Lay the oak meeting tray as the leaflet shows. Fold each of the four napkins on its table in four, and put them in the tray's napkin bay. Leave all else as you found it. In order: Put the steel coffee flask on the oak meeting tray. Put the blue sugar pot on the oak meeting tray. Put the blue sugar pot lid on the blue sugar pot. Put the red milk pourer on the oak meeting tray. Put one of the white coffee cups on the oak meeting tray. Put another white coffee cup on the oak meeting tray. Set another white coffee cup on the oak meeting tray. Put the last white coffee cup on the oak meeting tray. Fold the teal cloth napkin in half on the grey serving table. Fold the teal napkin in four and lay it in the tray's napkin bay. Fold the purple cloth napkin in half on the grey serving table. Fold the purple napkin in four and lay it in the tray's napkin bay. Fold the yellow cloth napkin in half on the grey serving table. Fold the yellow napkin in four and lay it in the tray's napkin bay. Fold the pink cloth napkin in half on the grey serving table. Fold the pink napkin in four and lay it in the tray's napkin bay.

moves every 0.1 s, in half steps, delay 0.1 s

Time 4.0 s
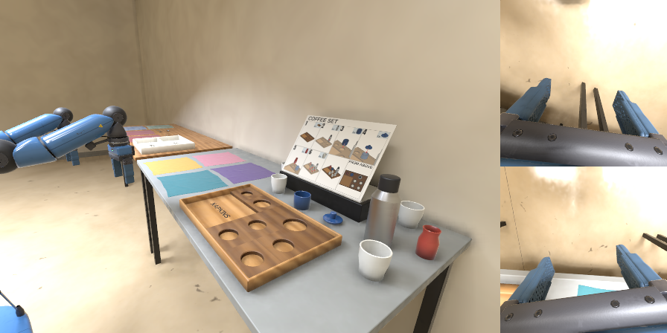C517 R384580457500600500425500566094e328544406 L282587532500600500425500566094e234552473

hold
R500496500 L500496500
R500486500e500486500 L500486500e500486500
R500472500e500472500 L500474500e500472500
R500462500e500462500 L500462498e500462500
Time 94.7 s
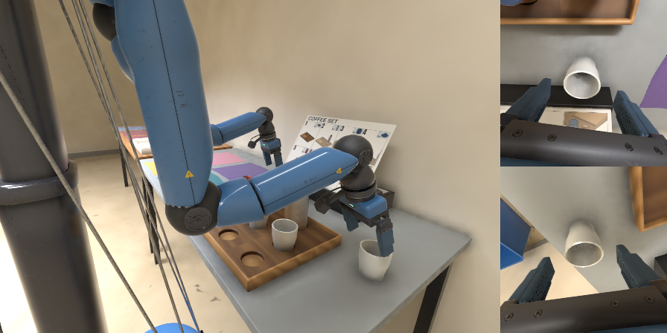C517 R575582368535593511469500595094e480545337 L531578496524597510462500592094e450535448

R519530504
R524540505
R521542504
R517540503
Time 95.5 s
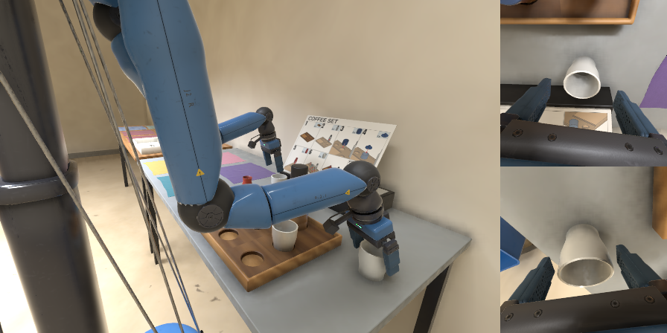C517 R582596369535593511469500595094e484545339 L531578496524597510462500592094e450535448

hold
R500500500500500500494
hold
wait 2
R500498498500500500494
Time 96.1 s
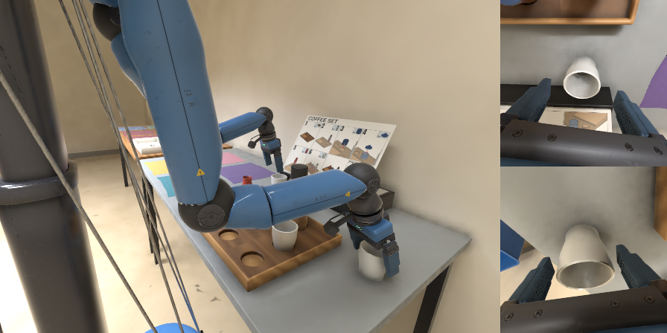C517 R582596369535593511469500595088e485545339 L531578496524597510462500592094e450535448

R500498498500500500494
R498500500500500500494
R498500500500500500494
R500500500500500500494
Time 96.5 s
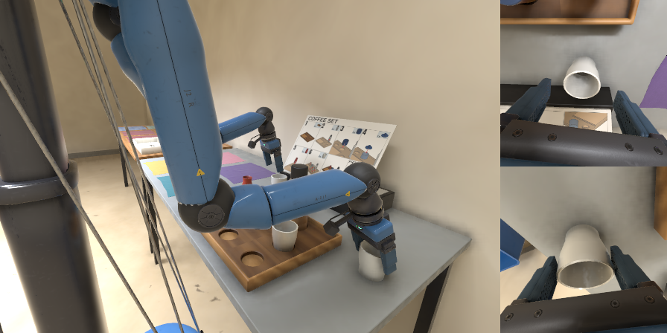C517 R582596369535593511469500595076e484545339 L531578496524597510462500592094e450535448

R500500500500500500494
hold
R500500500500500500494
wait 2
R500488500
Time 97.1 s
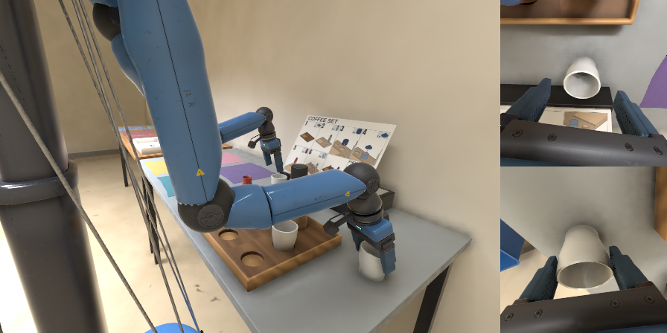C517 R582596369535593511469500595075e484545339 L531578496524597510462500592094e450535448

R500476500
R500460500
R498448500
R496442499
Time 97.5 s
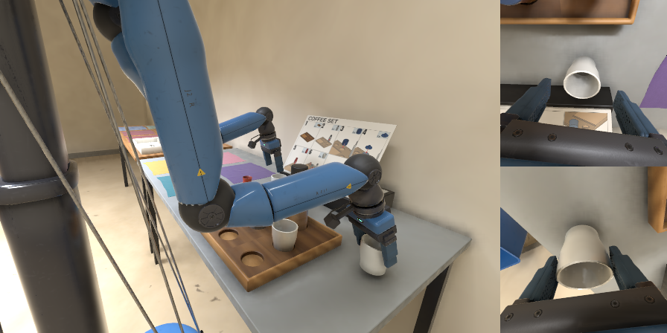C517 R582590369535593511469500595075e485545339 L531578496524597510462500592094e450535448

R487442499
R467448499
R444460498
R423476496 L498500500500498500500
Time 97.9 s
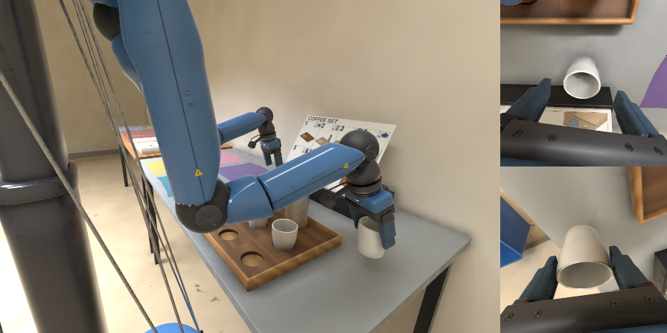C517 R576578369535593511469500595075e483545339 L531578496524597510462500592094e450535448

R409486497
R405490496 L498498498500500500500
R407490495
R407492495 L500500500
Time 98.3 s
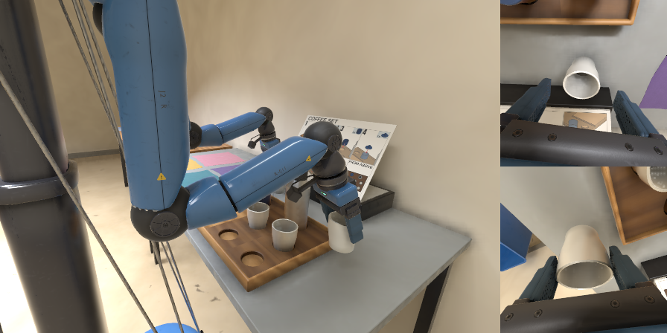C517 R557575368536593511469500595075e468545333 L531578496524597510461500592094e450535448

R407494495
R406498500500496500500
R407502506502492500500
R406508512502486500500
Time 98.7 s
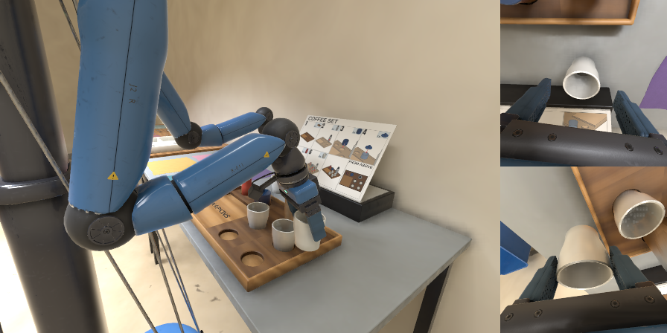C517 R533574368536593512467500594075e447541319 L531578496524597510461500592094e450535448

R410514519500482502500
R415520524500478502500
R421524525500476500500
R433526522500480500500
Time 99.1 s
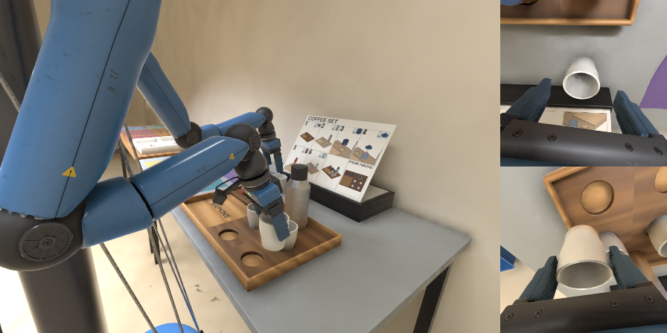C517 R516577372534593517454500589075e443536306 L531578496524597510461500592094e450535448

R451526519500486502500
R470528515500492502500
R484532510500496500500
R493528506
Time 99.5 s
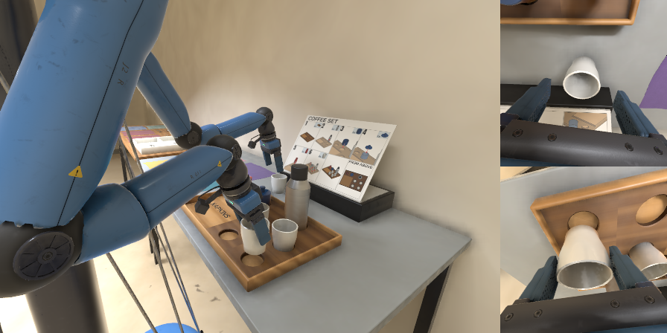C517 R507585376532593520446500584075e450533294 L531578496524597510461500592094e450535448

R497522505
R498512502
hold
hold
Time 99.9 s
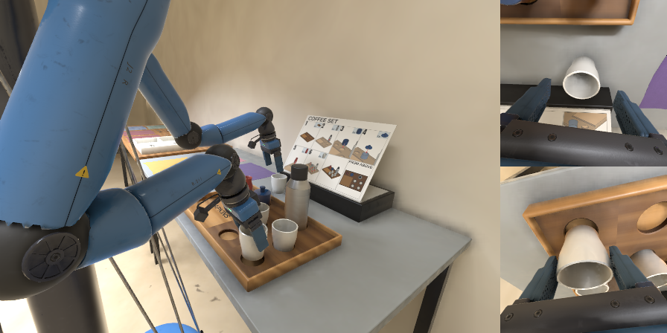C517 R506588376532593520446500584075e451533294 L531578496524597510461500592094e450535448

R498506498
R498512498
R498514498
R500512500
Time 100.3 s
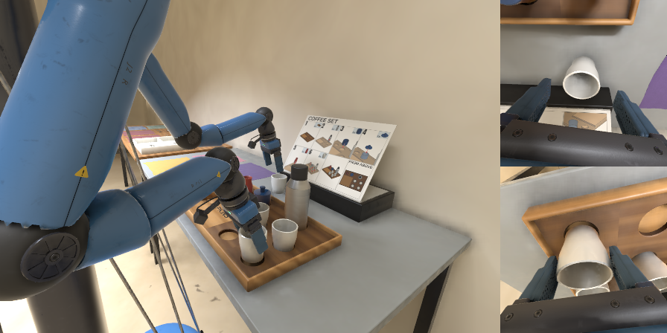C517 R506590376532593520446500584075e451533293 L531578496524597510461500592094e450535448

R500512500
R500512500
R500512500
R500510500
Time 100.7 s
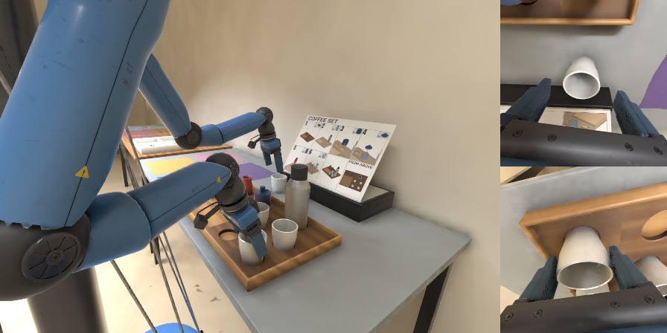C517 R506593376532593520446500584075e451533294 L531578496524597510461500592094e450535448

hold
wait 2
R498500500500500500519
hold
hold
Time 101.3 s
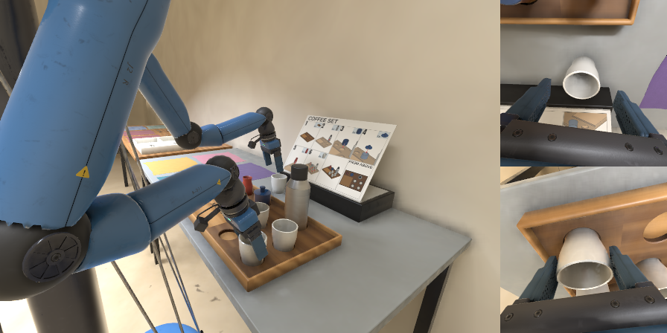C517 R506594376532593520446500584075e451533294 L531578496524597510461500592094e450535448

hold
hold
hold
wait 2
R500490498
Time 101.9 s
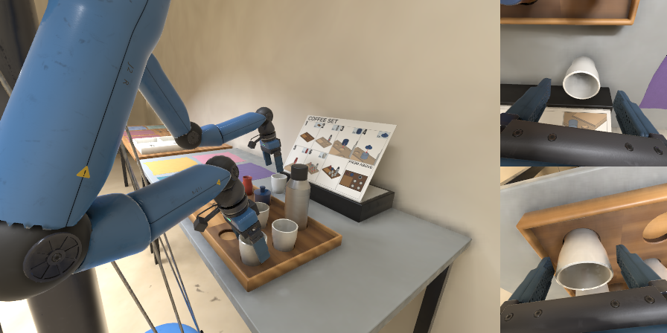C517 R506594376532593520446500584094e451533293 L531578496524597510461500592094e450535448

R500478498
R500466500
R500456502
R502448500
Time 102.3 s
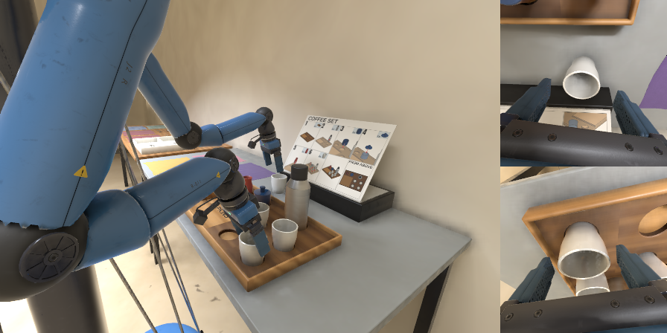C517 R506587376532593520446500584094e451533293 L531578496524597510461500592094e450535448

R506444499
R518446500
R535452499500500502500
R558462494498500502500
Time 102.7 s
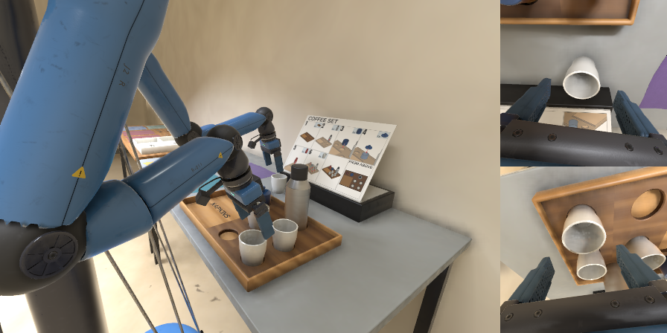C517 R509576376531593520446500584094e449533296 L531578496524597510461500592094e450535448

R576472494
R580480493498500502500
R574482492
R564484494498500500500
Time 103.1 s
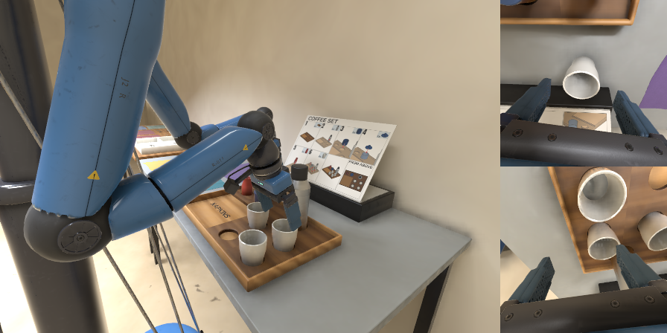C517 R525571374529593520446499584094e447539314 L531578496524597510461500592094e450535448

R550486495498500500500
R536490496
R524492497498500500500
R510496498
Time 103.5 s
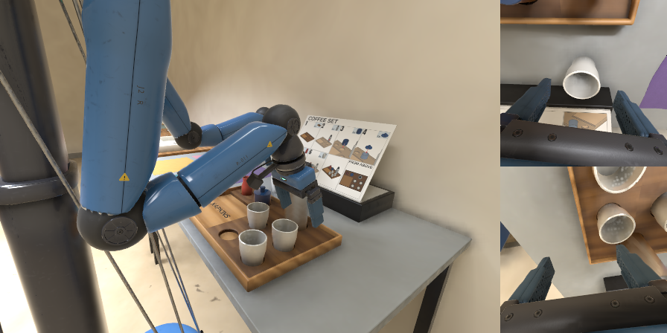C517 R535568373529594519445500584094e454543324 L531578496524597510461500592094e450535448

hold
hold
L504508501
R500500500 L511518502
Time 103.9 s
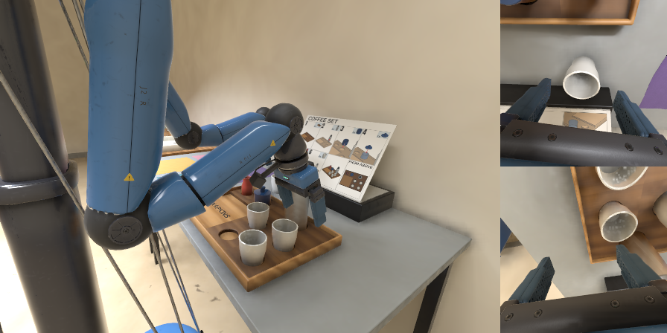C517 R536568373529594518445500584094e456544325 L531578496524597510461500592094e450535448

L515528503
L520538506
L520542506
L515540505
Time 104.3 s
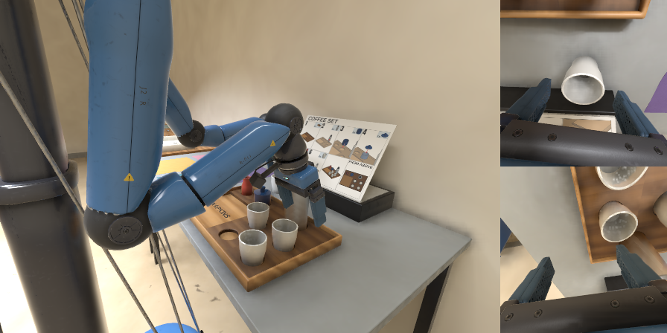C517 R536568373529594518445500584094e456544325 L535585497524597510461500592094e452533449

L511538504
L509536502
L507528503
L505520503
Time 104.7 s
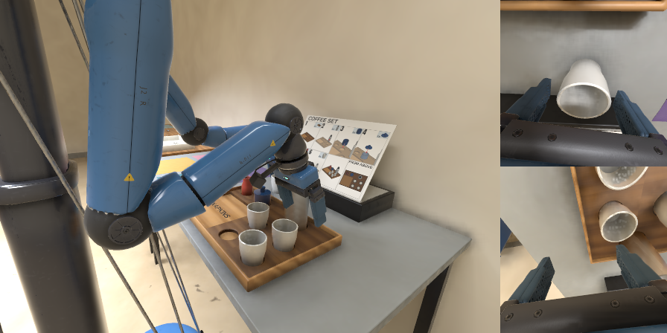C517 R536568373529594518445500584094e456544325 L538594498524597510461500592094e456531451

L502512502
hold
hold
hold
L498498498500500500494
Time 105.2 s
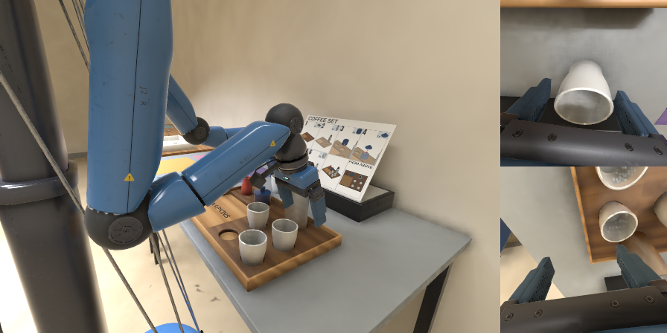C517 R536568373529594518445500584094e456544325 L538596498524597510461500592094e456531451

hold
L500500500
hold
L500500500500500500494
